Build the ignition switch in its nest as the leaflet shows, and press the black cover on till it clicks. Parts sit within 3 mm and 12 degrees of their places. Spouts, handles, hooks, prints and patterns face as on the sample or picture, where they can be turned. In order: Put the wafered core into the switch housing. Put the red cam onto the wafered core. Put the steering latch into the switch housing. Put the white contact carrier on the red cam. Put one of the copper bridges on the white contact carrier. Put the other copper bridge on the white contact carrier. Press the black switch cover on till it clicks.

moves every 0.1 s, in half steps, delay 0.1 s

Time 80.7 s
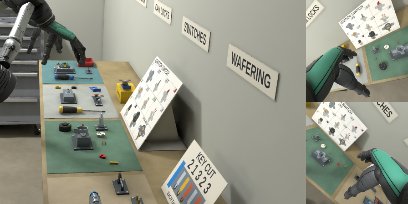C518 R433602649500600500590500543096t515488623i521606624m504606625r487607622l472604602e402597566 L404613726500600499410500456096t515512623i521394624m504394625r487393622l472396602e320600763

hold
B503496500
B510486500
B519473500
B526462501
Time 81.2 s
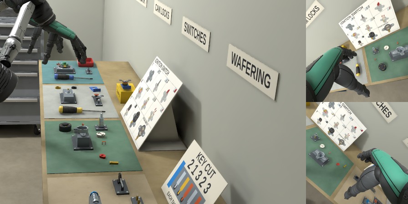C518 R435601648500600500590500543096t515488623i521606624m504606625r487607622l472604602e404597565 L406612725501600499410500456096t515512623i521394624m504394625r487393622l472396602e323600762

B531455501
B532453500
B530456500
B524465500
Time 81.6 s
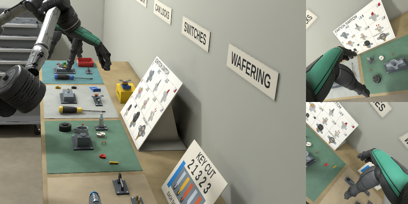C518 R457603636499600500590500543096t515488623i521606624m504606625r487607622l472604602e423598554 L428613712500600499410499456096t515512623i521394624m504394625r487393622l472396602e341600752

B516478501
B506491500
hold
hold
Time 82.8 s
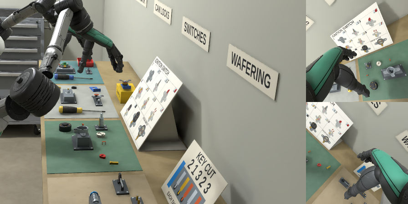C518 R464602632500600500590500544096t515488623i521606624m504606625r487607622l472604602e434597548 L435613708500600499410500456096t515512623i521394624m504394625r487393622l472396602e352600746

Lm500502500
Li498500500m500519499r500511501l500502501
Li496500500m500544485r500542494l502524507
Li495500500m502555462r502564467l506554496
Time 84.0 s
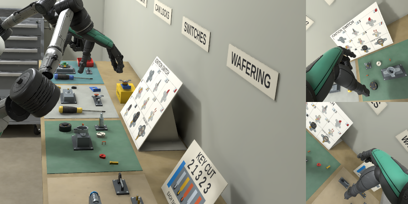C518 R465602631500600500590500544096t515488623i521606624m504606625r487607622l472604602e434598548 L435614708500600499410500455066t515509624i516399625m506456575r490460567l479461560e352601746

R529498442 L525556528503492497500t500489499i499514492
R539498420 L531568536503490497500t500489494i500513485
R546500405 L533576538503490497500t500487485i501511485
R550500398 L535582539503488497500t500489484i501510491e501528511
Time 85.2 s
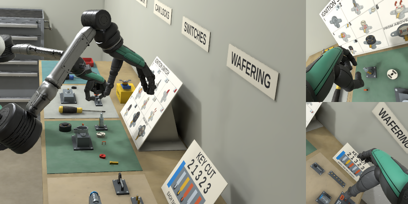C518 R489602580499600500590500544096t515488623i521606624m504606625r487607622l472604602e426614530 L455663732506600507423509437009t518470606i518436608m506456574r490460566l479461559e355619751

R504500493 L521556527503492497500t500499500i500500499m500501500r501500500l500499500
L514540516t500494498i500504498m500501500r500500499l500500499
L505528505t499502502i498493503m500500502r500500501l500500501
L499510502
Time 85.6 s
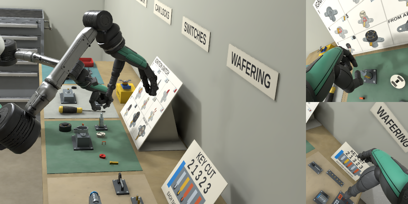C518 R490602578500600500590500544096t515488623i521606624m504606625r487607622l472604602e426614529 L459674736507599508426511434002t518466604i519442605m506457573r490460565l479461559e358623751

Lt500503502l500500501
L500500500
L500500500
hold
L499504502500498500500
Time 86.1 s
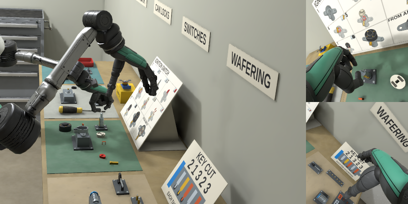C518 R490602578500600500590500543096t515488623i521606624m504606625r487607622l472604602e426614529 L459675736508599508426511434007t518469606i518437607m506456575r490460566l478461559e358623751

L499514504499494498500
L497522503499494498500
L498522501499496498500
L499518502t500495500i501504501
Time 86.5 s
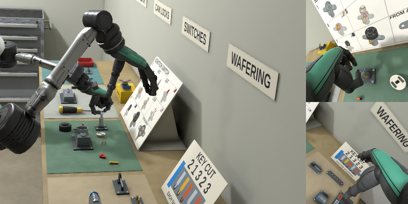C518 R490602578500600500590500543096t515488623i521606624m504606625r487607622l472604602e426614529 L459677737508599508428512432007t518469606i518437607m506456575r490460566l478461559e358625751

L500514500
Li500505500
L500502500i500505500
Lt500499500i500505500
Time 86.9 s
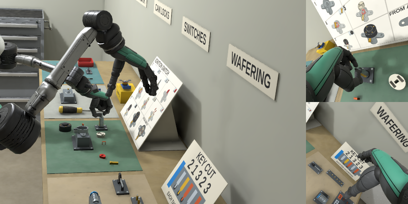C518 R490602578500600500590500543096t515488623i521606624m504606625r487607622l472604602e426614529 L459680737509599508428512431001t518464606i519441608m506456575r490460566l478461559e358626751

Lt500499500i501505500
Lt500498500i501505499
Lt500501500i500501499
Lt500499498i500503498m500500498r500500498l501500499
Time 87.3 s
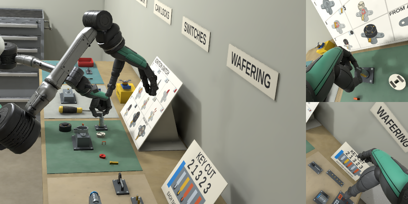C518 R490602578500600500590500543096t515488623i521606624m504606625r487607622l472604602e426614529 L459680737509599508428512431000t518463607i519446609m506457574r490460566l478461559e358626751

Lt500498498m500500497r500500497l501500497
L500494500t501496498i501504498m500500497
L500484500m500500497r500500497
L499474498m500500497r500500497l500500498
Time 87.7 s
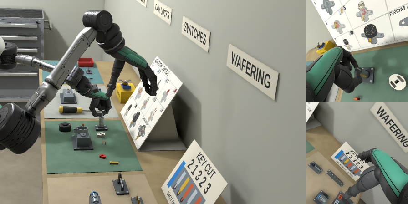C518 R490602578500600500590500543096t515488623i521606624m504606625r487607622l472604602e426614529 L459680737509599508428512431000t518463606i519447608m506456571r490460563l479461557e358626751

L499470496m500500497l500500498
L494466484500504500500m500500497r500500497l500500498
L489462466499510502500m500500497l500499498
L482460445499516502500e492476500
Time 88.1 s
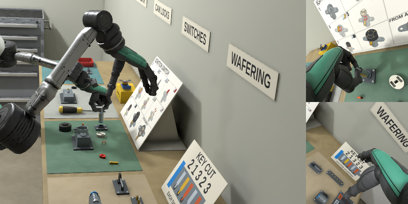C518 R490602578500600500590500543096t515488623i521606624m504606625r487607622l472604602e426614529 L459674735509599508427512433000t518463606i519447608m506456568r490460560l479460554e358624751

L477462427500522500500m500499497r500499498l500499498
L472464415500526500500
L471468411499528502500
L473472411499528502500t500496498r499499499
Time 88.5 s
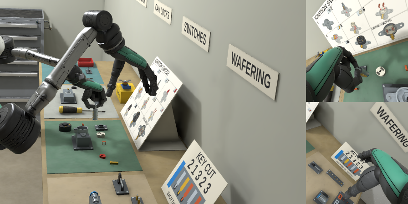C518 R490602578500600500590500543096t515488623i521606624m504606625r487607622l472604602e426614529 L454666720510599506417512445000t518463606i519447608m506455564r490459558l478459552e356620751

L473480411500526500500
L474490416500526500500e510486493
L476500425500524500500
L483510443499518502500
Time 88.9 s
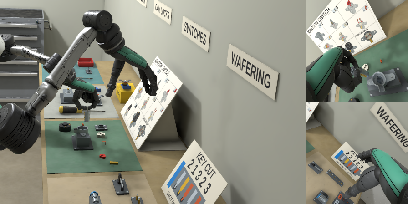C518 R490602578500600500590500543096t515488623i521606624m504606625r487607622l472604602e426614529 L448662702511599505408512462000t518463606i519447608m506455564r490459557l478459552e358618750

L489520464499512502500
L494524484
L497518495
L500508500
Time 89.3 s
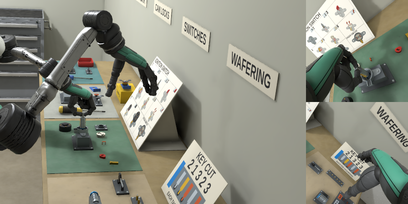C518 R490602578500600500590500543096t515488623i521606624m504606625r487607622l472604602e426615529 L446666695510599504406511469000t518463606i519447608m506455564r490459557l478459552e360619750

hold
hold
hold
L498504501501498496500
L497508503502494494500
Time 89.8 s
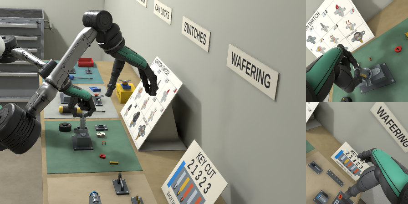C518 R490602578500600500590500543096t515488623i521606624m504606625r487607622l472604602e426615529 L446667695511599504406511469000t518463606i519447608m506455564r490459557l478459552e360619750

L498512501
L498514499
L498518499
L500520500
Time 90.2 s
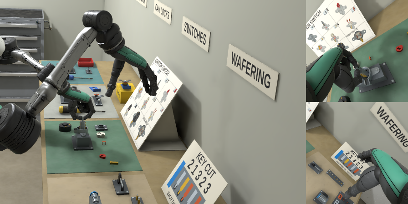C518 R490602578500600500590500543096t515488623i521606624m504606625r487607622l472604602e426615529 L446669695513599505407514466000t518463606i519447608m506455564r490459557l478459552e360620750

L500522500
L500524500
L500524500
L500522500
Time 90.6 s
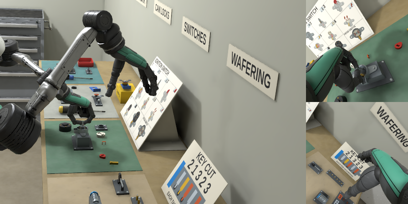C518 R490602578500600500590500543096t515488623i521606624m504606625r487607622l472604602e426615529 L446675695513599505407513466000t518463606i519447608m506455564r490459557l478459552e360623750

L500516500e502500499
L498510499
L500502500
hold
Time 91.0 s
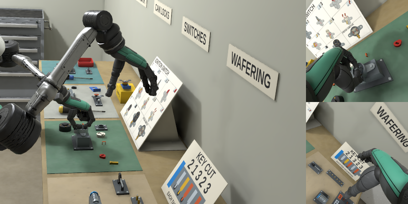C518 R490602578500600500590500543096t515488623i521606624m504606625r487607622l472604602e426615529 L446678695513599505407514466000t518463606i519447608m506455564r490459557l478459552e361623750

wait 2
L498500499t501498499i500502499
L498502499t501500500i500501500
Lt500501500i500499500
L500500500t500502500i500498500
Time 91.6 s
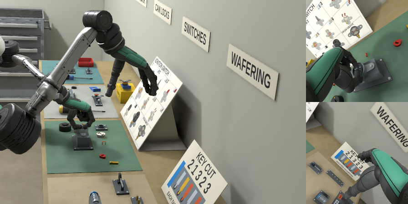C518 R490602578500600500590500543096t515488623i521606624m504606625r487607622l472604602e426615529 L446678695513599505407514466000t518463606i519447608m506455564r490459557l478459552e361624750

L500498500t500503500i500497500
L500496500t500503500i500497499
L500488500t500505501i500496500
L500482500t500503500m500500501
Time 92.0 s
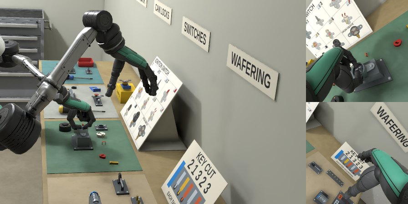C518 R490602578500600500590500543096t515488623i521606624m504606625r487607622l472604602e426615529 L446678695513599505407514466001t518466606i519444608m506455564r490459557l478459552e361624750

L501478498t500507500i499491500m500501505r500502503l500500502
L504478495t499509500i498489500m500501507r500501506l501503503
L513484483499500502500t499506501m500501507l501502505
L524494467498500506500m500500505r500500504l500500503
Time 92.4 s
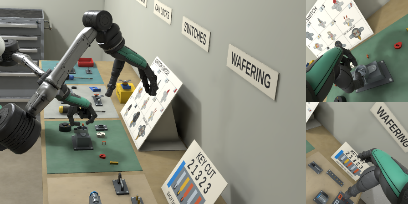C518 R490602578500600500590500543096t515488623i521606624m504606625r487607622l472604602e426615529 L446674695513599505407514466013t517474606i518435608m506456569r490460560l478460554e361622750

L538504448498502508500l500500503e562490465
L548514439498502508500r500500502e573494454
L554524434498500508500m500500501r500500502l501500502e577502447
L553532432496500507500e574512444
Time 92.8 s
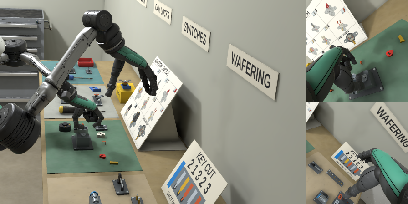C518 R490602578500600500590500543096t515488623i521606624m504606625r487607622l472604602e426614529 L453675686508600503406509467017t517476607i517431608m506456573r490460564l478461558e372621743

L553538432496502507500e568518442
L549538437496502505500e560520442
L539538449498500506500
L527534464499500504500
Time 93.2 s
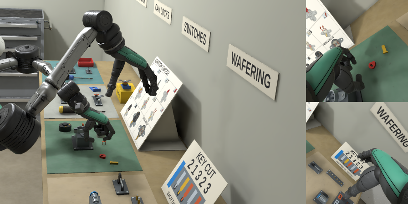C518 R490602578500600500590500543096t515488623i521606624m504606625r487607622l472604602e426614529 L464682672502600501406502467017t517476607i517431608m506457574r490460566l479461559e387624731

L514528481
L505516495
L499508502
hold
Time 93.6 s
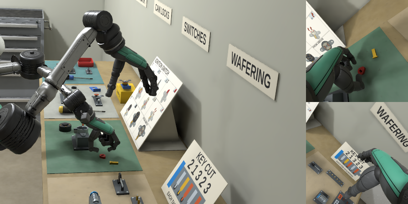C518 R490602578500600500590500543096t515488623i521606624m504606625r487607622l472604602e426614529 L468688666500600501405500467017t517476607i517431608m506457574r490460566l479461559e391627726

hold
hold
L498508499498502499500
L498518499
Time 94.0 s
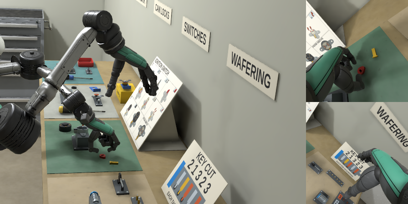C518 R490602578500600500590500543096t515488623i521606624m504606625r487607622l472604602e426614529 L468689667500600500405500467017t517476607i517431608m506457574r490460566l479461559e391627726

L496524499498502499500
L498522499t500497500i500503500
L498518499t501495500i501505500
L500512500i501505500
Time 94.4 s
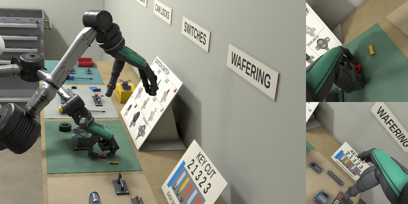C518 R490602578500600500590500543096t515488623i521606624m504606625r487607622l472604602e426614529 L467693666500600499405500469015t517475607i517432608m506457574r490460566l479461559e391630727

Li501505500
Li500505500
Lt500498500i500505500
Lt500501500i499500500
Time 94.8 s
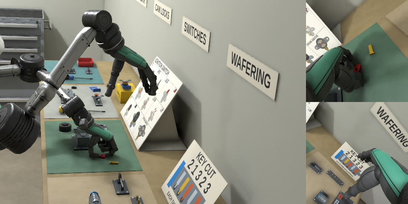C518 R490602578500600500590500543096t515488623i521606624m504606625r487607622l472604602e426614529 L467694666501600499405500469009t517472607i518438608m506457574r490460566l479461559e391630726

Lt500499499i500501499m500500499r500500499
Lt500497499i500502499m500500497r500500497l500500497
hold
Lt501497499i501504499m500500497r500500497
L500496500m500500497r500500497l501499498
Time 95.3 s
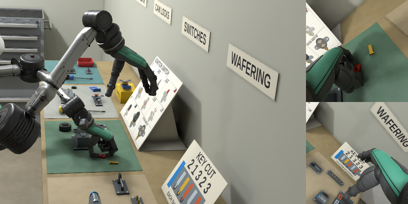C518 R490602578500600500590500543096t515488623i521606624m504606625r487607622l472604602e426614529 L467694666501600499405500469008t517470606i518438607m506456572r490460564l479461557e391630726

L500482500
L498454501m500500497r500500497l501499498e495472505
L495430505500496500500e493460504
L488424513500484500500t499499499m500500497r500499498l500500498e493460502
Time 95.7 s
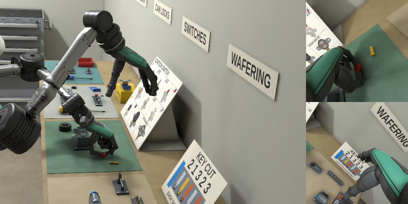C518 R490602578500600500590500543096t515488623i521606624m504606625r487607622l472604602e426614529 L467690666500600499405500469007t518469606i518438608m506456569r490460561l479460555e391628727

L478434525500470500500
L468444539502456501500
L462452547502444501500m500499498r500499499l500499499
L456462552502438499500
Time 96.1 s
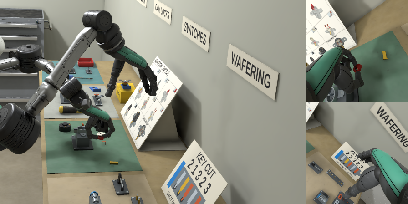C518 R490602578500600500590500543096t515488623i521606624m504606625r487607622l472604602e426614529 L463676671501600499413501451007t518470606i518438608m506456566r490459559l479460553e388621728

L456470554502436499500e493482502
L456480554502436501500r500499499e489470503
L458488555502436501500e486452498
L458500555502438499500e485442494
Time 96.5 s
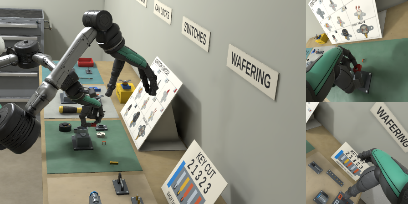C518 R490602578500600500590500543096t515488623i521606624m504606625r487607622l472604602e426614529 L454670682502600501442502418008t518470606i518438608m506455564r490458558l478459552e386616729

L459508551502440499500e485442487
L466520540502452501500e489456488
L477528529500466500500e497476489
L489524516500480500500e498484493
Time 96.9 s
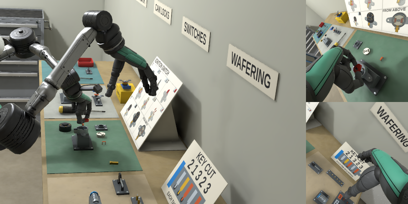C518 R490602578500600500590500543096t515488623i521606624m504606625r487607622l472604602e426615529 L446671692502600503479503402008t518470606i518438608m506455564r490458557l478459552e383606728

L496514507e501486490
L498508501
hold
L500500500
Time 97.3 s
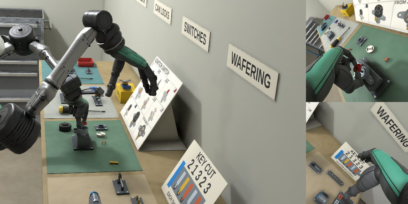C518 R490602578500600500590500543096t515488623i521606624m504606625r487607622l472604602e426614529 L445675694502600503488503401008t518470606i518438608m506455564r490458557l478459552e383603726

hold
hold
L501502498
L502506499500502500500
L502508501
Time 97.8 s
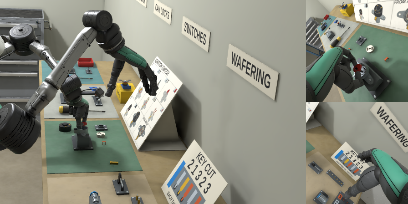C518 R490602578500600500590500543096t515488623i521606624m504606625r487607622l472604602e426614529 L445675694502600503487503401008t518470606i518438608m506455564r490458557l478459552e383603726

L500508500
L500508500
L500508500
L500506500
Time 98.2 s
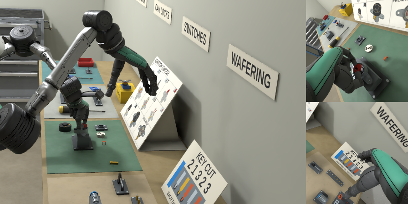C518 R490602578500600500590500543096t515488623i521606624m504606625r487607622l472604602e426614529 L445677694502600503487503401008t518470606i518438608m506455564r490458557l478459552e384604726

hold
hold
hold
L500500500t500499500i500503499
Lt499500500i500501500
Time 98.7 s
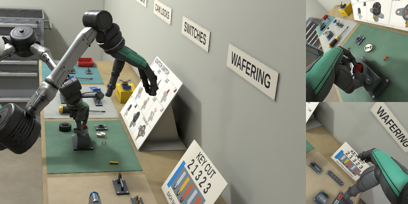C518 R490602578500600500590500543096t515488623i521606624m504606625r487607622l472604602e426614529 L445678694502600503487503401008t517470606i518438608m506455564r490458557l478459552e384605726

Lt500501500i500499500
Lt500502500i500498500
Lt500503500i500498499
L498498499t500504500i500497500
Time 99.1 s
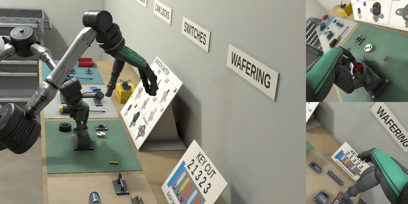C518 R490602578500600500590500543096t515488623i521606624m504606625r487607622l472604602e426614529 L445678694502600503487503401010t517471606i518437608m506455564r490458557l478459552e384605726

L498490499t500505500i500496500
L501482498500502500500t500499500i499500500m500501510r500502509l501502508
L506478493500512500500t500497500i500503499m500501509r500502508l501502507
L512478489500526500500t500498500i500502500m500500508r500501507l500502506
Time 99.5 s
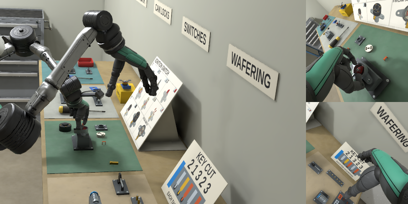C518 R490602578500600500590500543096t515488623i521606624m504606625r487607622l472604602e426614529 L445676694502600503486503401015t517475606i518433608m506456566r490459559l479459554e384604726

L518482480502544501500
L525486472501558502500t500497499i500502499m500500499r500500499l500500499e488488505
L528492466501566502500t500500501i500501500m500500501r499500500l501500500e487492509
L530496467499570502500t500498499i500503499m500500499r500500499l500500499e485500517
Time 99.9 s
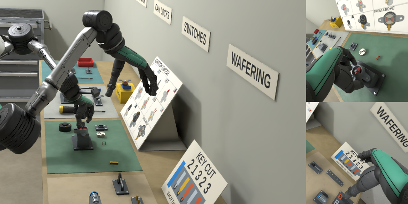C518 R490602578500600500590500543096t515488623i521606624m504606625r487607622l472604602e426614529 L449672690502600503459503409011t517472606i518436607m506456573r490460566l479461559e382602727

L528500466499570502500t500500501i500499501m500500501r500500501l500500501e484504520
L528502466499570502500e486508519
L528506466499570502500e491514516
L531508465499570502500e493518519
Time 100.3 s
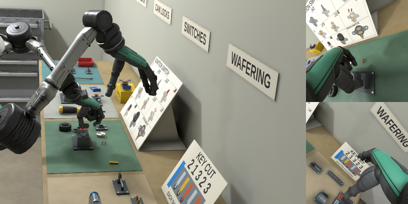C518 R490602578500600500590500543096t515488623i521606624m504606625r487607622l472604602e426614529 L455672683501600502420503440009t517471606i518436608m507456574r490460566l479461559e379602730

L532508467499570502500e495520517
L530510467500570500500e498524516
L530514467498570501500e503530513
L530516467498570501500e508532508
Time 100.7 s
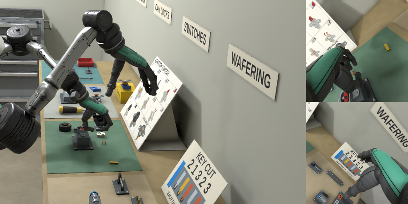C518 R490602578500600500590500543096t515488623i521606624m504606625r487607622l472604602e425614529 L461674676501600503401501486010t517471607i518436608m507456574r490460566l479461560e379606733

L533514466498570501500
L531516465498570501500
L531516465498570501500
L530516467498570499500
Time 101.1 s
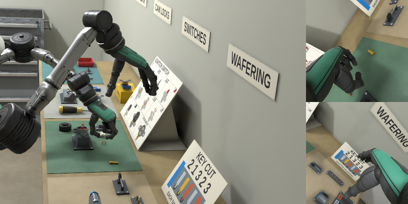C518 R490602578500600500590500543096t515488623i521606624m504606625r487607622l472604602e426614529 L467677670500600502404500529010t517471607i518436608m507456574r490460566l479461560e382614733

L532518467500570500500
L532518467500570500500
L531518465500572500500e549556443
L531518465500572500500e552548427
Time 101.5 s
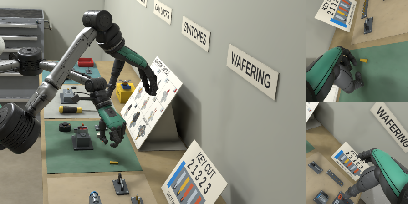C518 R490602578500600500590500543096t515488623i521606624m504606625r487607622l472604602e426614529 L474681662500600501434499575010t517471607i518436608m507456574r490460566l479461560e390626728

L532516467500570500500e553538407
L532518469500566500500
L525516476501552498500
L515520483501538498500
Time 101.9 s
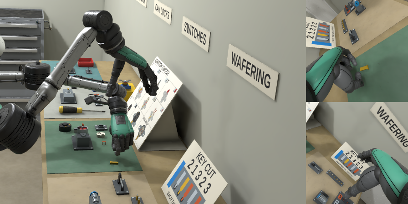C518 R490602578500600500590500543096t515488623i521606624m504606625r487607622l472604602e426614529 L480685655499600500478499597010t517471607i518436608m507456574r490460566l479461560e401635709

L510516494501520498500
L504514499
hold
L499502502
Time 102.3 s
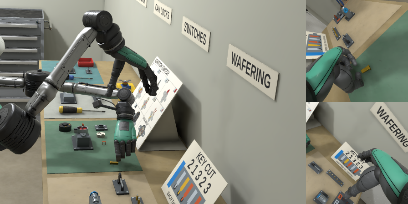C518 R490602578500600500590500543096t515488623i521606624m504606625r487607622l472604602e426614529 L482688652500600500495500600010t517471607i518436608m507456574r490460566l479461560e404637695

L500500500500500500500
hold
L500498500
hold
